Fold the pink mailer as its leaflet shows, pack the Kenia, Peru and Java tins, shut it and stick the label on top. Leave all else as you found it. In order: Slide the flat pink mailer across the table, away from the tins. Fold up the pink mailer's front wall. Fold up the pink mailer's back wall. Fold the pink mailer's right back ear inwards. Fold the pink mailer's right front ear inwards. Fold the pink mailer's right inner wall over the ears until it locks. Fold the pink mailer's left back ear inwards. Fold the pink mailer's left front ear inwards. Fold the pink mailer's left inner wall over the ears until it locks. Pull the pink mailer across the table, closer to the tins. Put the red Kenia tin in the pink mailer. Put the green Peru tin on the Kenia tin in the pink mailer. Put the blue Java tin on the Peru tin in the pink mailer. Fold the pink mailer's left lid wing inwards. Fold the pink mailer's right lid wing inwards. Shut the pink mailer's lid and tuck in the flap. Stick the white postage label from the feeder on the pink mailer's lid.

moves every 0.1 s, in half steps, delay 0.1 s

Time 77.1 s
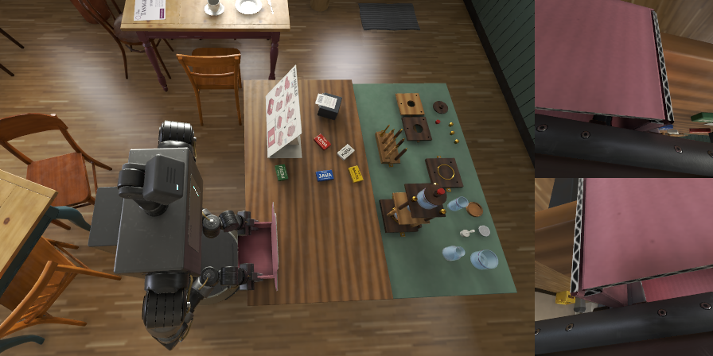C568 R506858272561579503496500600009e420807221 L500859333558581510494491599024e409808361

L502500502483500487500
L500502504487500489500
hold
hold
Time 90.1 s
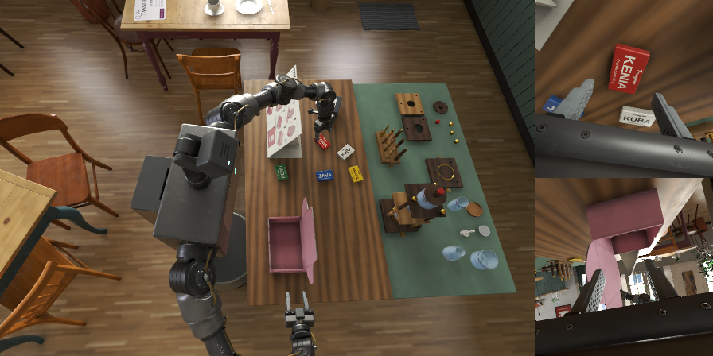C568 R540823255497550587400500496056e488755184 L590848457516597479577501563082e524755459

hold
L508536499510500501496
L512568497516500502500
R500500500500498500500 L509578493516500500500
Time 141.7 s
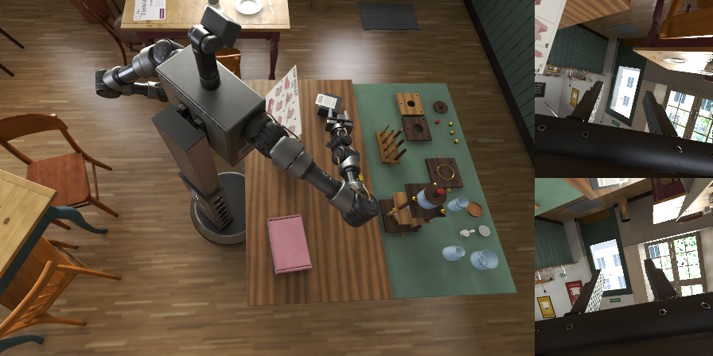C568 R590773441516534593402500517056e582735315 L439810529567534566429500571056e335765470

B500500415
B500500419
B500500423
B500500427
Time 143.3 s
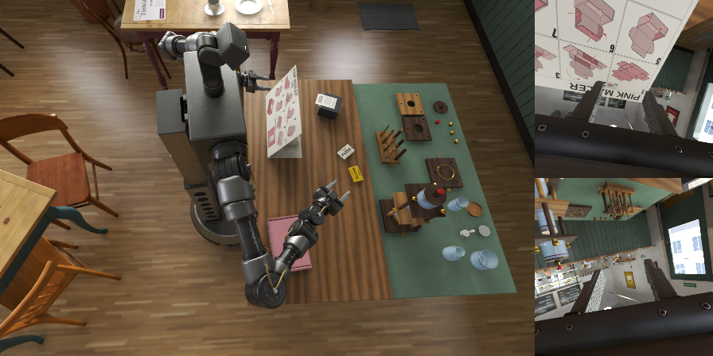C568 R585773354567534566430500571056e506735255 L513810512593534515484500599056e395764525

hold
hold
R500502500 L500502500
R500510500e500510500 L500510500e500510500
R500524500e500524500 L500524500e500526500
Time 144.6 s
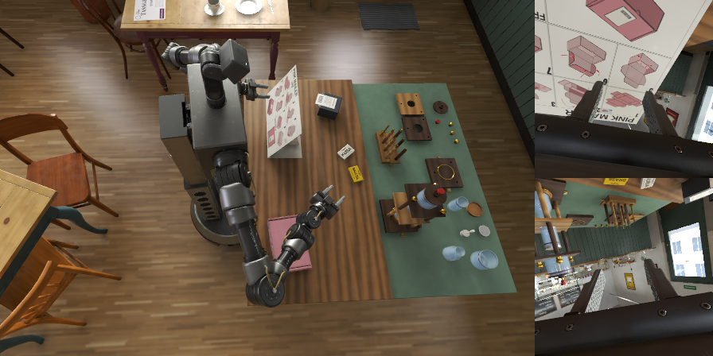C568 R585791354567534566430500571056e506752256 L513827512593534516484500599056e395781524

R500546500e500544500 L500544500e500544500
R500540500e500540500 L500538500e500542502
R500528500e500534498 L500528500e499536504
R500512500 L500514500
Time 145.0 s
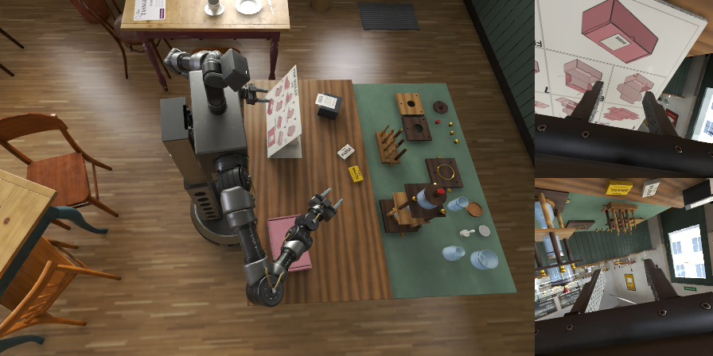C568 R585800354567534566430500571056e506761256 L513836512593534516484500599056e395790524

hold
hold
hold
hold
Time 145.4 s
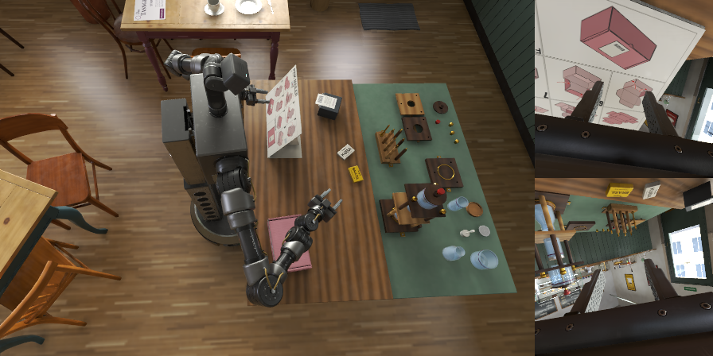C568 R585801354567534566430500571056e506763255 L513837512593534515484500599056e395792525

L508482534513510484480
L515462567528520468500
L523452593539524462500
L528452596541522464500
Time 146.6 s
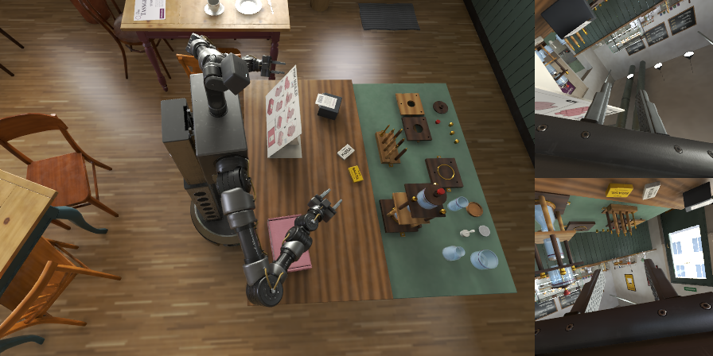C568 R585801354567534566430500571056e506763255 L538820549596487476508429570036e420786548

L591532467549528488500
L588542450549528488500
L581546439546530490500
L574546431546530492500
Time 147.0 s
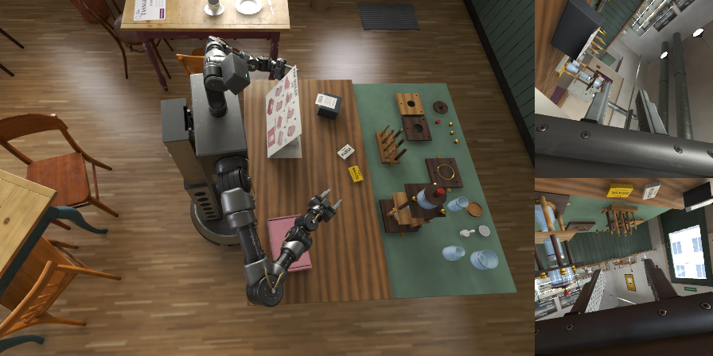C568 R585801354567534566430500571056e506763255 L555828542588490453511409540036e440792552

L564542432544530491500
L554538432542530491500
L543528438542530493500
L533518449539530494500
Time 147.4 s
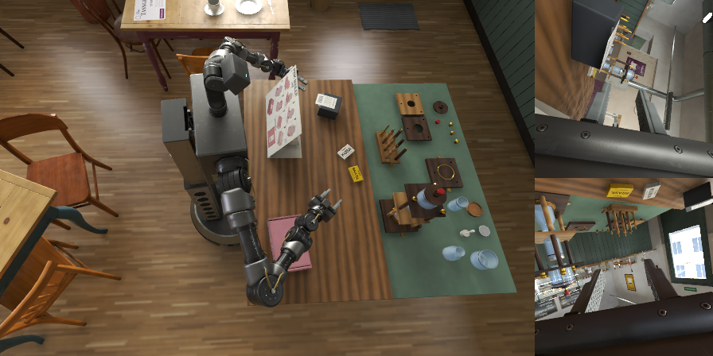C568 R585801354567534566430500571056e506763255 L568836528575501434509401509036e460793553

L517508470527520496500
hold
hold
hold
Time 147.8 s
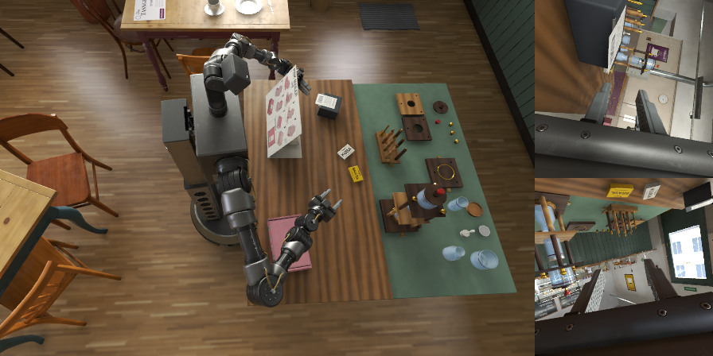C568 R585801354567534566430500571056e506763255 L572838522568510427507401492036e470789554

hold
L517516495496500497494
L534532490495500495500
L543544485493500493500
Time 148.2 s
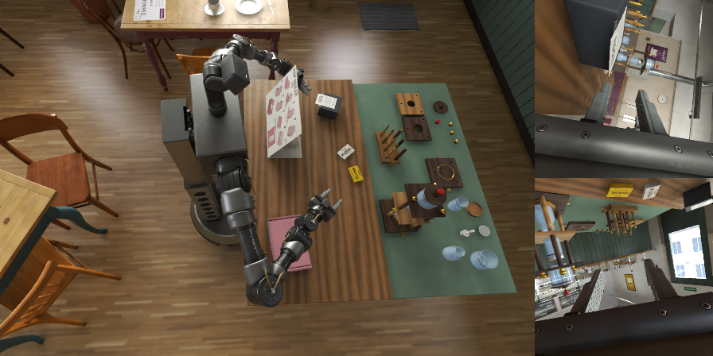C568 R585801354567534566430500571056e506763255 L573840522568509427506400494036e471790553

L545540487493500493500
L553528485
L558514481
L541504487
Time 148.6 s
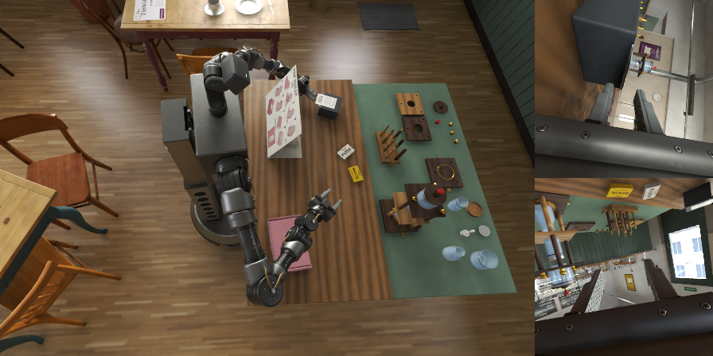C568 R585801354567534566430500571056e506763255 L583846519568503426502400498030e484799544

hold
L502500502
L498500502500500500470
hold
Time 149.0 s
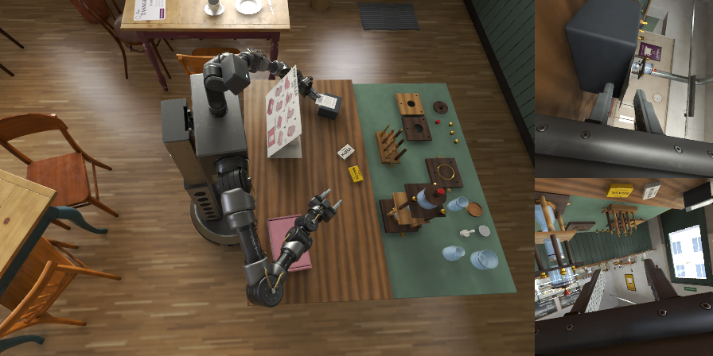C568 R585801354567534566430500571056e506763255 L587847518568503427502400497030e489799541

hold
hold
hold
hold
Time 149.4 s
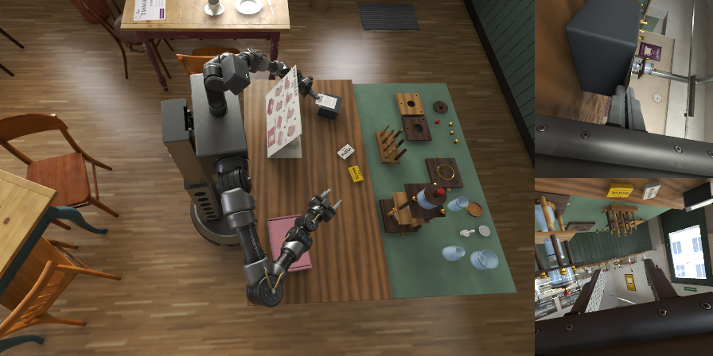C568 R585801354567534566430500571056e506763255 L587847518568503426502400498001e489799541

hold
hold
L500500500
L494490501
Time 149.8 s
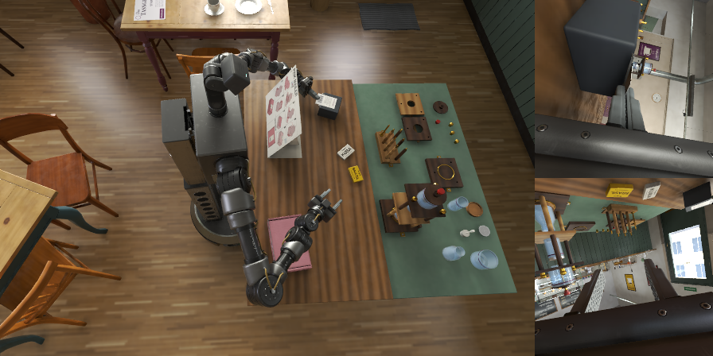C568 R585801354567534566430500571056e506763255 L587847518568503426502400498000e489799541

L485476506
L459452513
L440436520
L451452516
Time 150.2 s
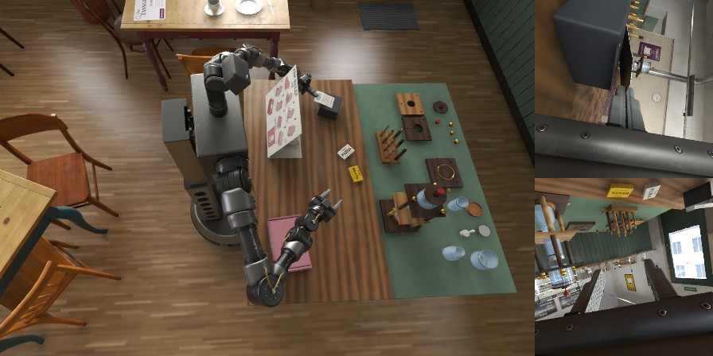C568 R585801354567534566430500571056e506763255 L582840519568504427502400497000e483797546

L479480505
R502502498
hold
R500500500
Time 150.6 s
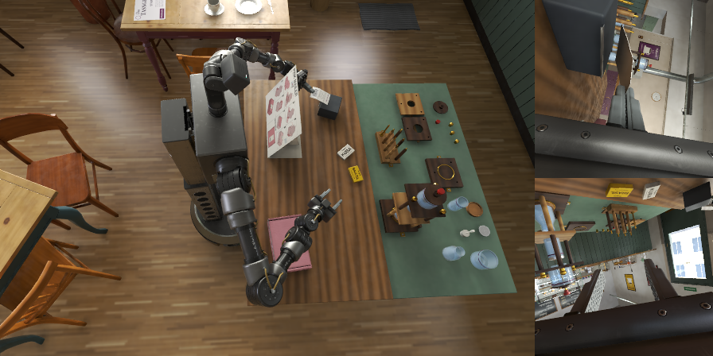C568 R585801354567534566430500571056e506763255 L578836521568504427502400497000e475793551

R498498502
L498498502
L500500502
hold
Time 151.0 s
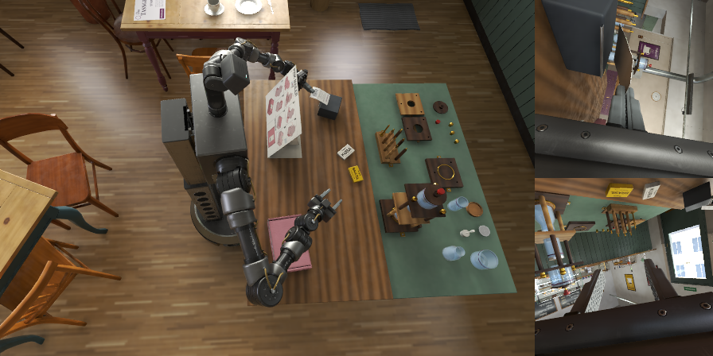C568 R585801354567534566430500571056e506763255 L577836521568503426502400497000e475793551

hold
hold
L486458520496502499500
L473416538492504497500
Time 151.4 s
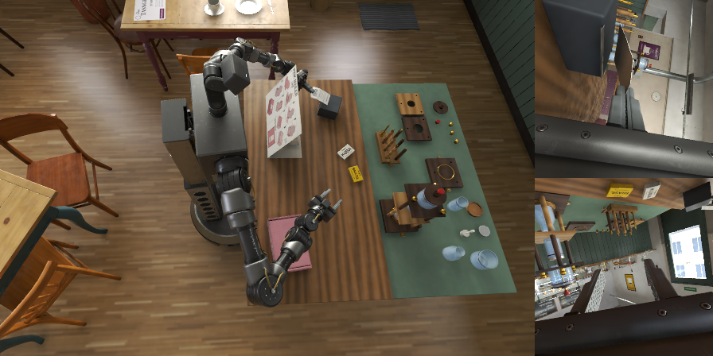C568 R585801354567534566430500571056e506763255 L577836521568503426502400498000e475793551

L464392545491504494500
L463392538491502494500
L464390534493500495500
L464388532
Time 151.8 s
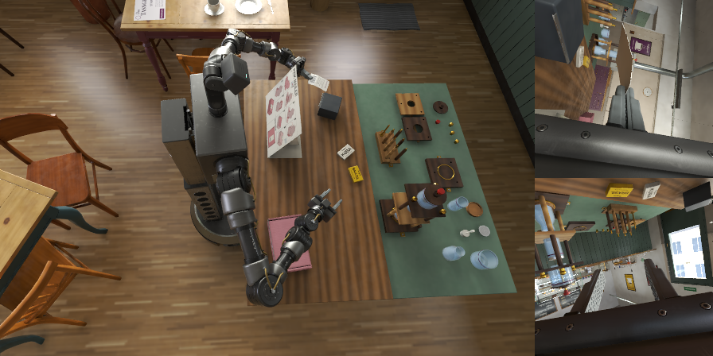C568 R585801354567534566430500571056e506763255 L571815529566497425499400503000e467784557

L461390524498498498500
L458392511498496500500
L453396490
L452400470500498502500
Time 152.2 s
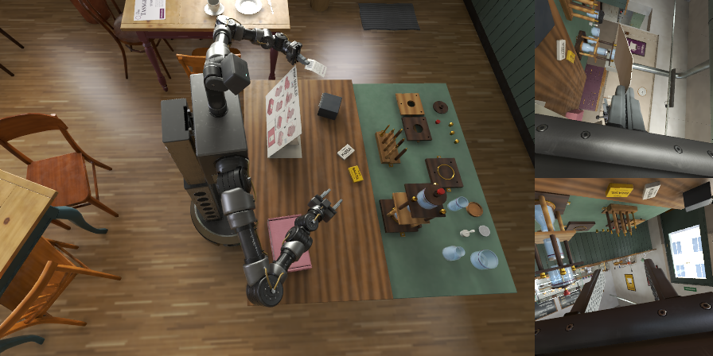C568 R585801354567534566430500571056e506763255 L563793533568496427498400505000e454771563

L453418441
L455436419499500504500
L459458404501500504500
L464474399502502502500e500434498
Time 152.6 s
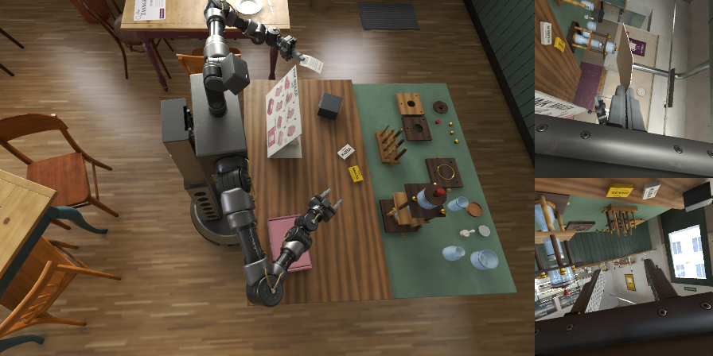C568 R585801354567534566430500571056e506763255 L553777521569498427501400504000e447748566

L470488402504502501500
L477496409504502501500
L483500422508502501500
L489502435510502502500
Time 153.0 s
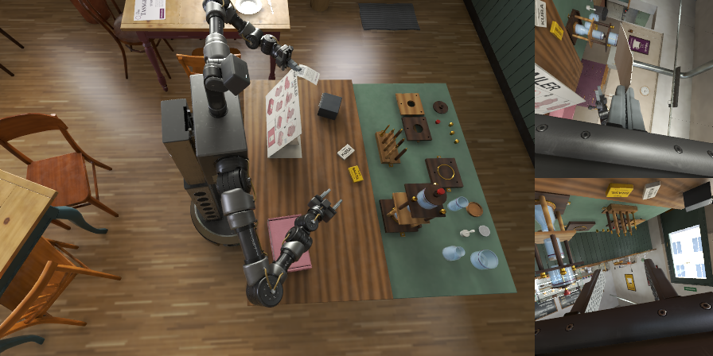C568 R585801354567534566430500571056e506763255 L548775501568500427502400501000e448738566

L494500461
L498500486
hold
hold
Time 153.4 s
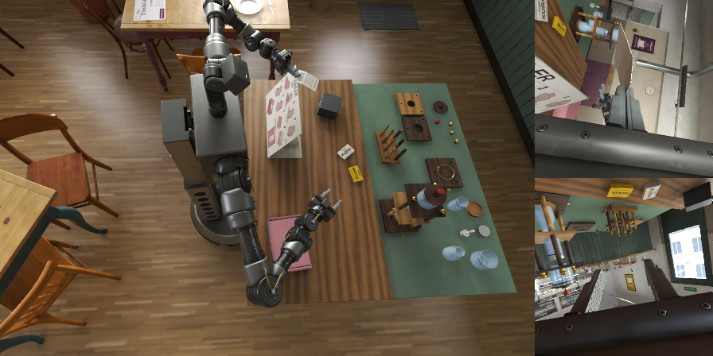C568 R585801354567534566430500571056e506763255 L547775494568504427503400497000e448740566

hold
hold
L502502500
hold
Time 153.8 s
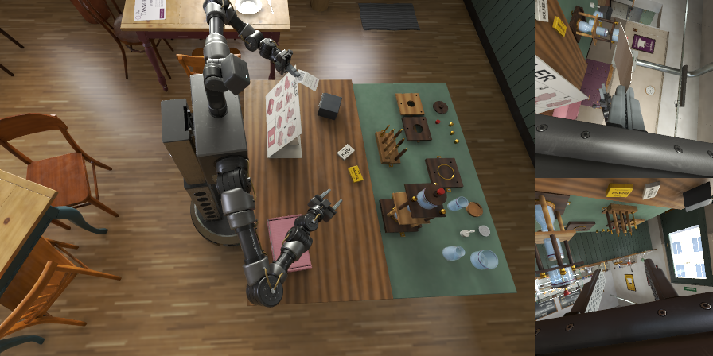C568 R585801354567534566430500571056e506763255 L547775495568504427503400497000e448740566

L502500500
hold
hold
hold
B500500503
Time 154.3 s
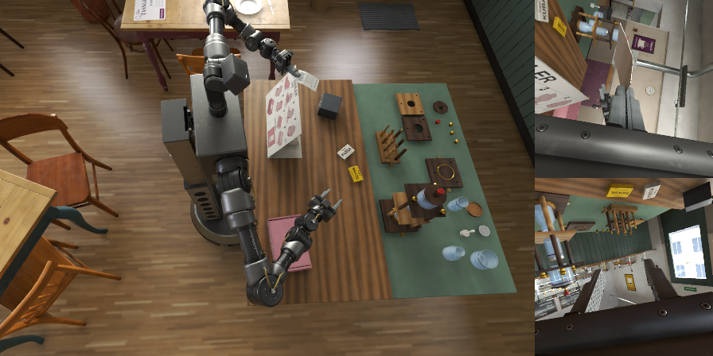C568 R585801354567534566430500571056e506763255 L547775495568504426503400497000e448741566

B500500512
B500500525
R500500502 L498500502 B500500540
R499500504 B500500552
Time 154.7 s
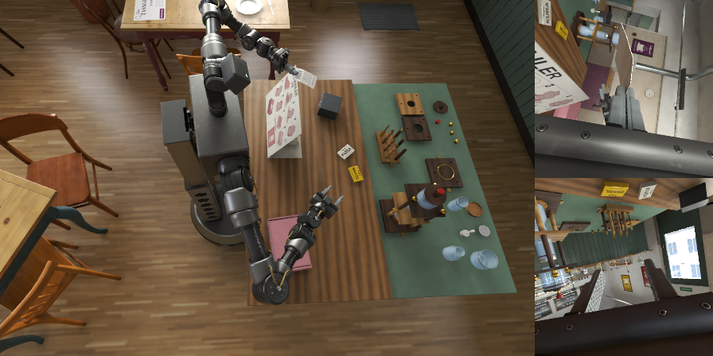C568 R587801360564534569427500568056e511763257 L543775499571504430503400498000e442741566

L497500503 B500500562
B500500569
R501498503 B500500575
L498500499 B500500578
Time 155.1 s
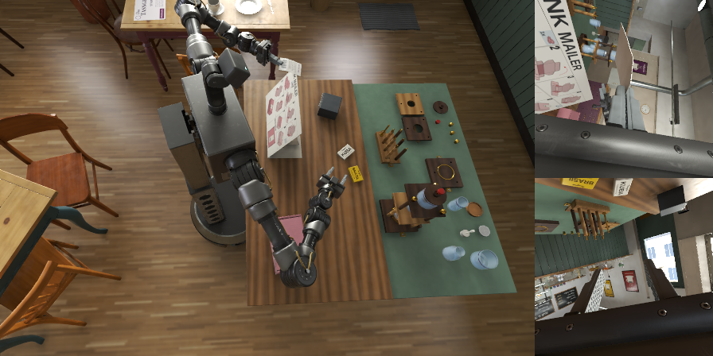C568 R593801387550534579415500553056e535764270 L524775515583504444503400498000e415740563

B500500579
B500500576
B500500572
B500500564
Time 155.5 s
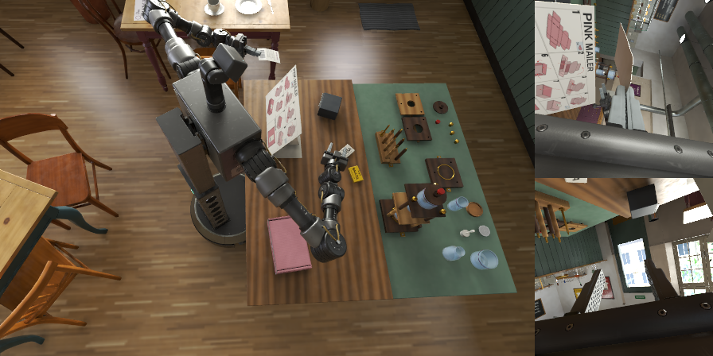C568 R593801419531534589406500533056e564764293 L497775528593504464504400499000e381739551

R500500497 B500500555
L501500498 B500500544
B500500531
R500500497 L503500500 B500500516
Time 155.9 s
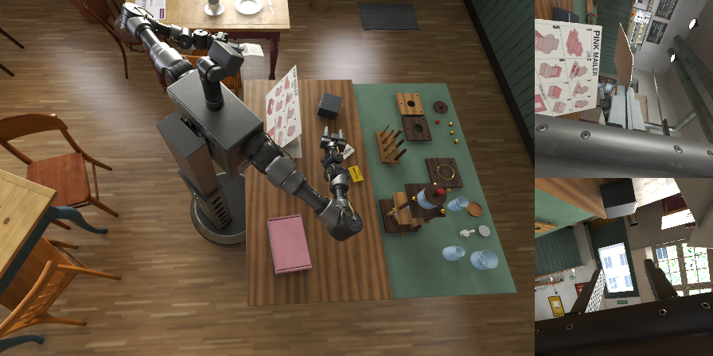C568 R590801441518534592402500519056e580764313 L478775534598504478504400499000e358740537

R501500496 L504500499 B498500504
B490500499
B479500499
L496496496501500499500 B468500500
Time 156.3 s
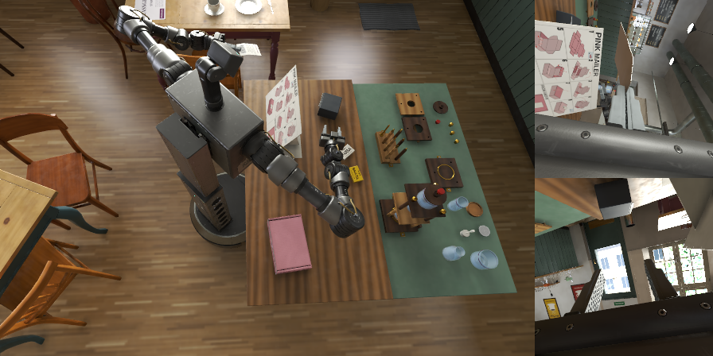C568 R587802440516535592401500517056e580763313 L475776532598504480504400500000e351741532

B459500500
B449500500
B442500500
B436500500
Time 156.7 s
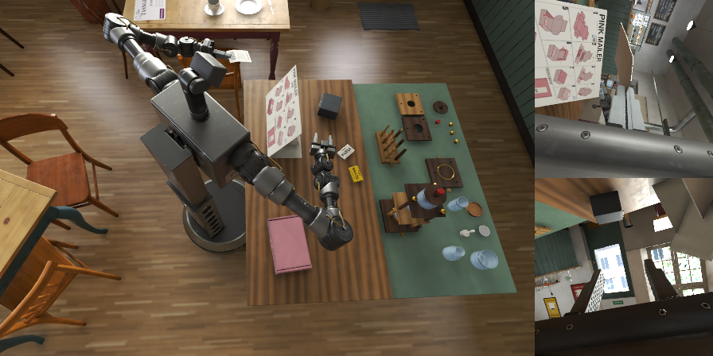C568 R575801428516534593401500517056e570763303 L462775520598503480503400499000e341741522

B432500500
B430500500
B430500500
B431500500
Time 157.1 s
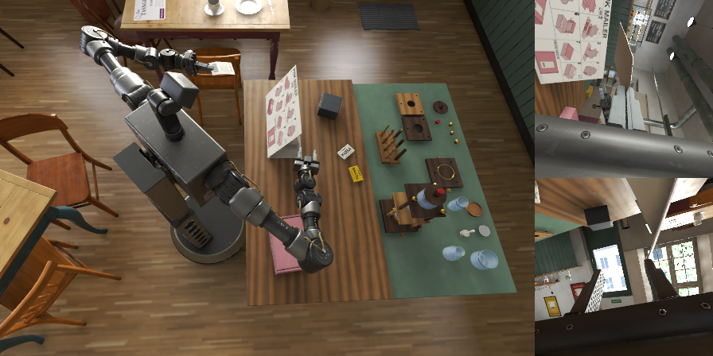C568 R552801405516534593401500517056e546763279 L439775497598503480503400499000e317741497

B435500499
B440500499
B447500500
B455500500
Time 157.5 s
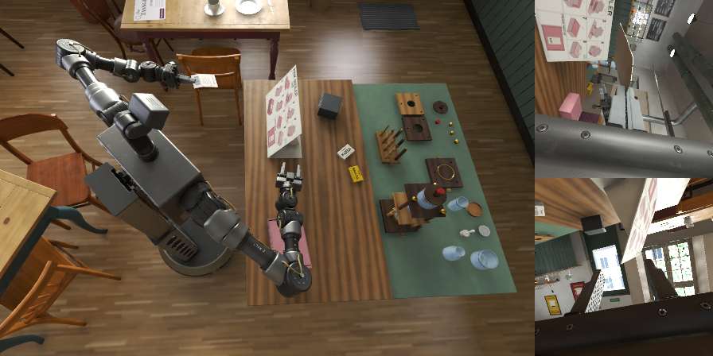C568 R535801388516534593402500517056e531763264 L423775480598503480503400499000e303741483

B464500500
B474500500
B486500500
B495500498
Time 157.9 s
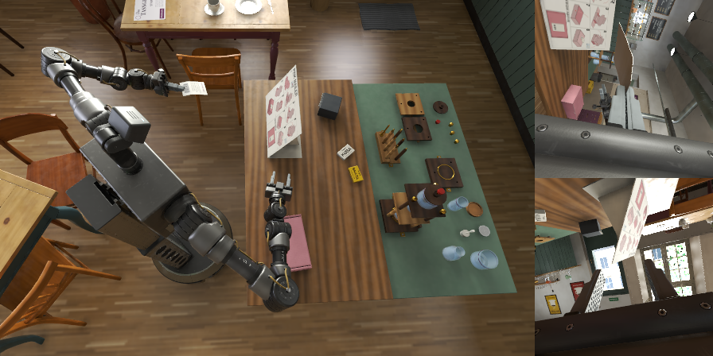C568 R525801378516534593401500517056e520763253 L413775470598503480503400499000e291741472

B500500492
B501500482
B501500470
R500500494 L501498496 B500500459
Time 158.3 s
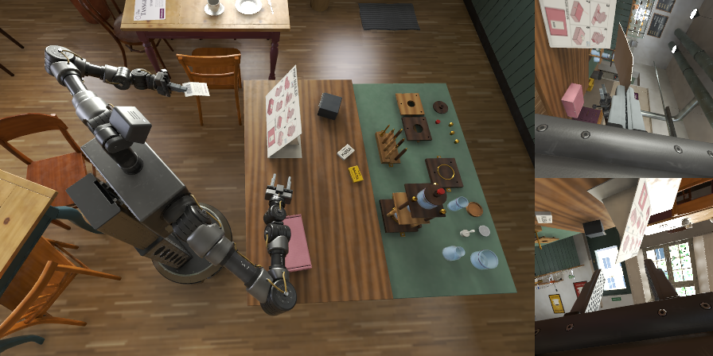C568 R527801374519534592402500520056e517763249 L418775470597503476503400499000e294741473

B500500450
B500500442
R501500498 B500500436
B500500429
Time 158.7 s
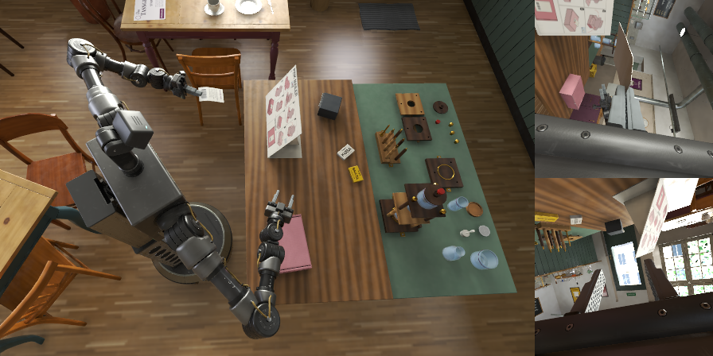C568 R530801352533534588406500535056e503763232 L437775463592503462503400499000e313741485

B500500424
B500500419
L501500498 B500500417
B500500416
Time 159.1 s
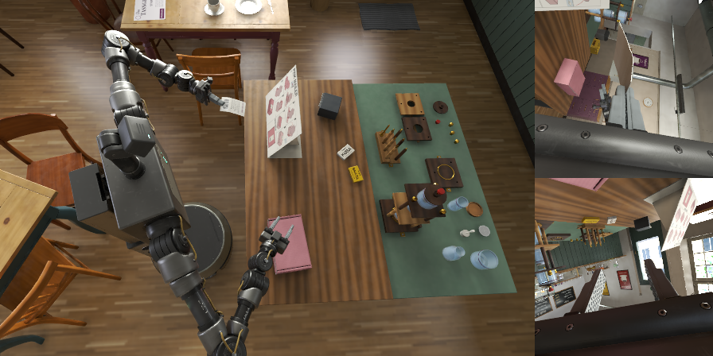C568 R529801320552534579416500555056e477763209 L463775449582503442503400498000e345741497

B500500418
B500500418
B500500423
B500500428
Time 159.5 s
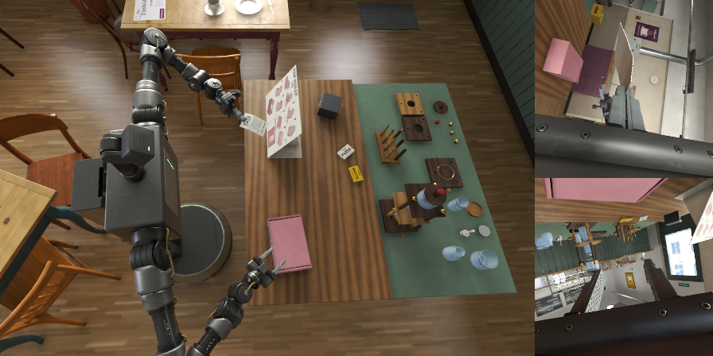C568 R520801286569534564432500573056e443763191 L486775428566503425502400497000e384742503

B500500433
B500500440
B500500448
B500500458
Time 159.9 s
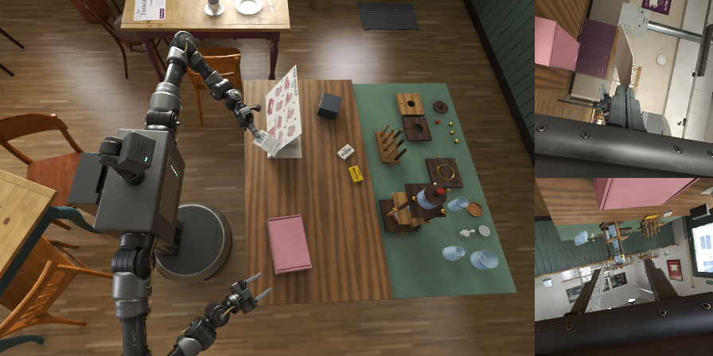C568 R507801262580534550447500585056e412763183 L501775407550503414502400497000e416742500

R500500502 L498500502 B500500468
B500500477
B500500488
R503498504 L498500502
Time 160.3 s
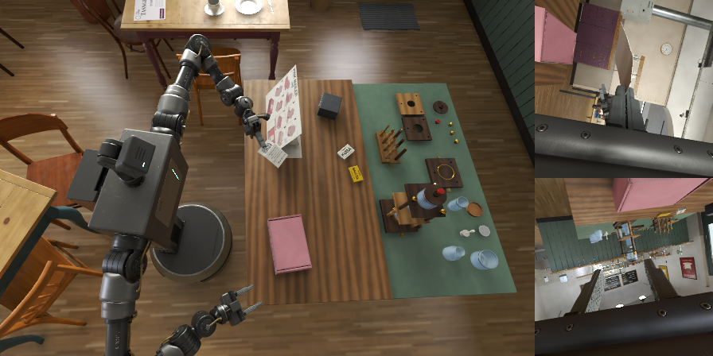C568 R500801252584534543454500589056e396763182 L506775397543503410501400497000e432741496

hold
R500500502 L500500502
hold
hold
hold
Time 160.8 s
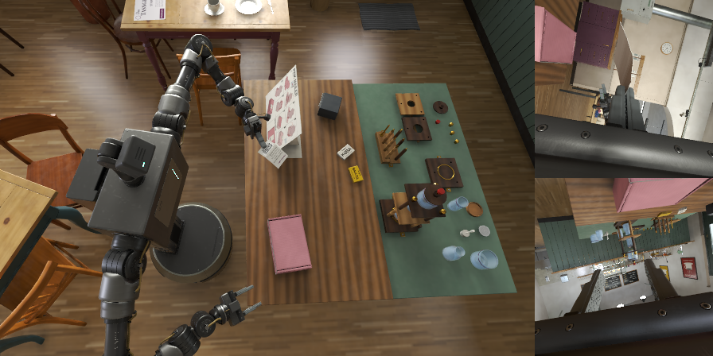C568 R500801252584534543455500589056e395763182 L506775398542503410501400497000e433741496

hold
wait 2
R526512511502494500460 L511524464496488499500e500586498
R550524523504488499460 L523550430490478497500e508662487
R567532529504484499460 L529562407488474500500e519702463
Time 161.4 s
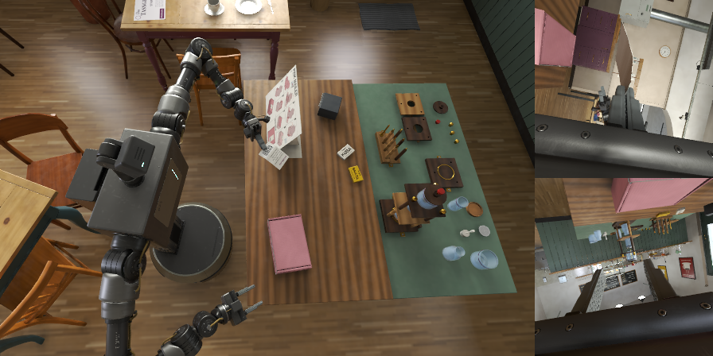C568 R503803254583533545452500588047e396765182 L507778393547501412501400499000e432746496

R567532529502482502460 L532564409492476501500
R565532529502480502500 L529564405496478503500
R561528530500480502500 L525560406499480504500
R559530530499478504500 L527558405499482506500
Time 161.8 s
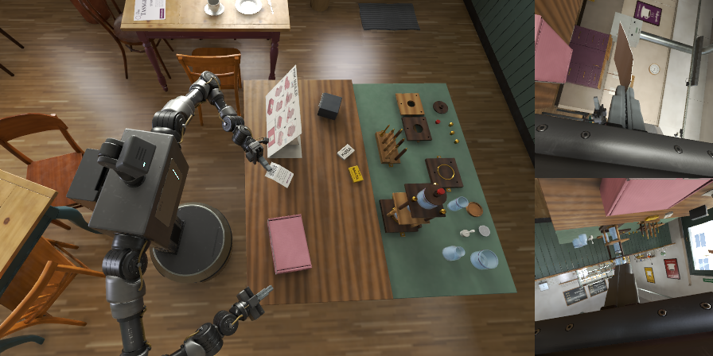C568 R516809260576533556441497581000e408778187 L514791375561497421501400505000e437784486

R561530532497476505500 L529562407501482508500
R561532532493472507500 L531560407501482508500
R559532532491470507500 L529560407503482508500
R555532531487468508500 L527558405503482508500
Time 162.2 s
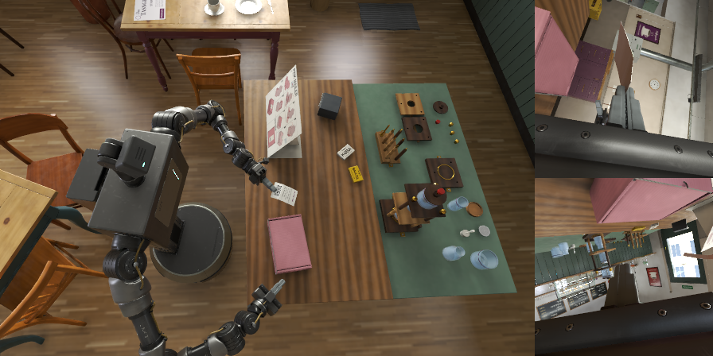C568 R529816266563537568427498569000e424785194 L520803356570500429505400505000e441811464

R551532531485466508500 L525556406503480508500e497582363
R546528528483466510500 L523558406503478508500e488572358
R542528526481466511500 L524558408503478508500
R538526523477468509500 L521556406505476505500
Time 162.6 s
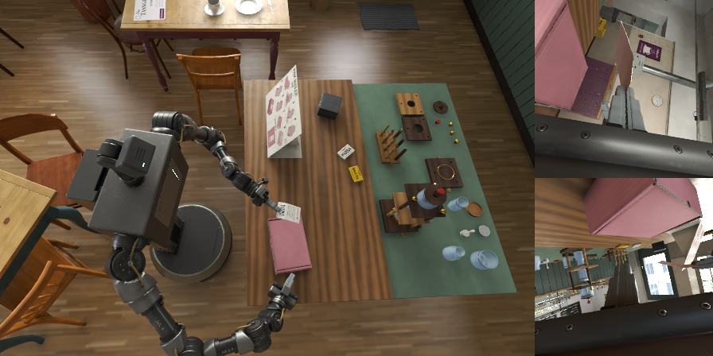C568 R539822273543548577413499550000e445782204 L525815336579505439510401504000e441828437

R533526522475468510500 L519554406505476505500
R529524518471472510500 L517554407505474505500
R527522517469474510500 L516552409507474505500
R524520515467476509500 L512548413506476503500
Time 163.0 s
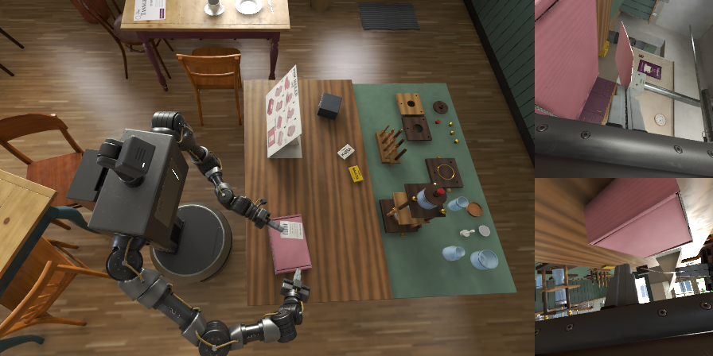C568 R545827277523563574405500530000e466771218 L529826317588510454513401503000e437836406

R520518515469480506500 L509544422506480501500e498484387
R513516533476488503500 L501548451e503488435
R503518554 L494550483e497496480
R499518569 L488550500e490504499
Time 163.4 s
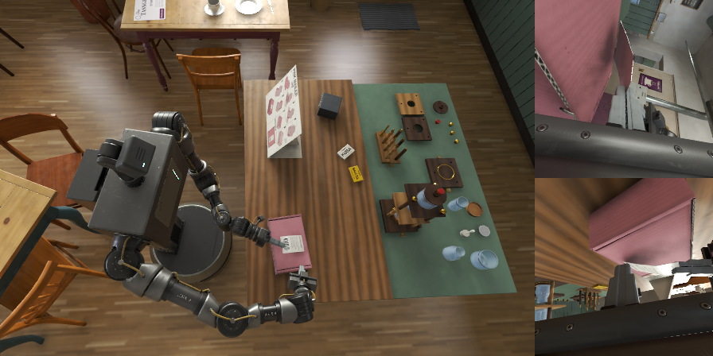C568 R549832284512577563402500518000e480762236 L530837304593512464513401500000e435834383

R499518569 L488536500500500500500e490502499
R499518569 L494522501
R499518569
R499518569
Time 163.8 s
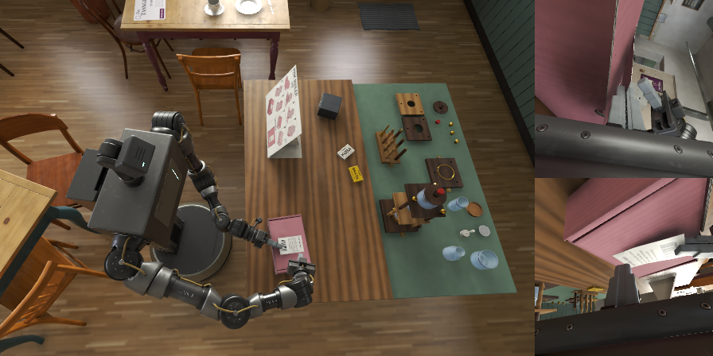C568 R549835296512577563402500518000e481765240 L529842304593512464513401500000e433834383

R499516565
R500508542
R500504516
hold
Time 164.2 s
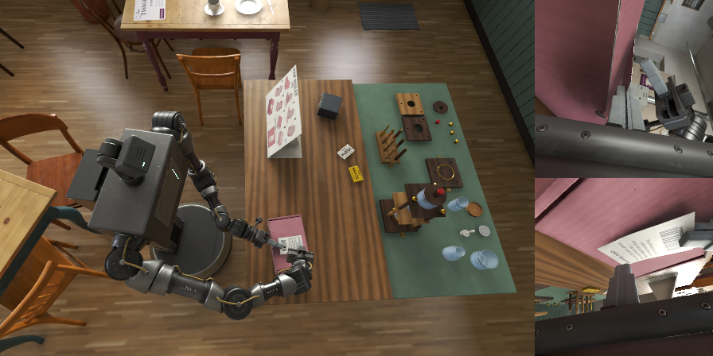C568 R549837307512577563402500518000e482768246 L529842304593512464513401500000e433834383

hold
hold
hold
R498510500 L497498494
